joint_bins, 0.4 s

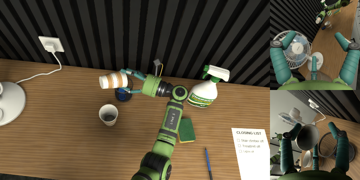R joints 3 42 53 61 -71 87 -60, 438 -565 149, 88 48 -4, 43 -82 -37, 78. L joints 50 28 -17 79 123 -91 109, 505 96 312, -16 -98 -7, -96 17 -21, 102. Torso joints 796. Camera 103 -309 849, 33 -32 -89, -63 -77 4

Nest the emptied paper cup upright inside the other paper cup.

117 132 129 160 112 130 107 190 128 128 128 128 128 128 128 255 129
